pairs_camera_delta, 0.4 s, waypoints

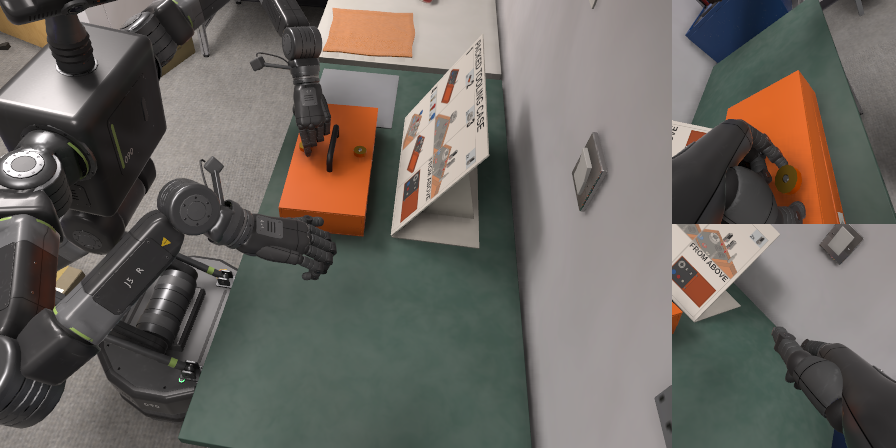R -64 67 818, 17 62 76, 98 -18 -7, 0, tips 64 96 79, 23 77 104, 5 80 110, -13 75 105, -31 66 89. L -70 -187 1166, 0 64 77, -19 -76 63, 23, tips 15 -20 124, 15 -74 126, 7 -44 74, -10 -40 66, -22 -39 60. Base. Camera 862, 0 -64 -77

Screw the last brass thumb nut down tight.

R: position x=+0 y=+0 z=+0 thumb thumb_x=-1 thumb_y=+0 thumb_z=+0 index index_x=+0 index_y=+0 index_z=+0 middle middle_x=+0 middle_y=-1 middle_z=+0 ring ring_x=+0 ring_y=+0 ring_z=+0 little little_x=+0 little_y=+0 little_z=+0 | L: position x=-2 y=+1 z=-1 rotation rx=+0.0 ry=-21.3 rz=-25.1 thumb thumb_x=+0 thumb_y=-1 thumb_z=+0 index index_x=+0 index_y=+0 index_z=+0 middle middle_x=+0 middle_y=+0 middle_z=-1 ring ring_x=+0 ring_y=+0 ring_z=+0 little little_x=+0 little_y=+0 little_z=+0 | base forward=+0 left=+0 turn_left=+0.1
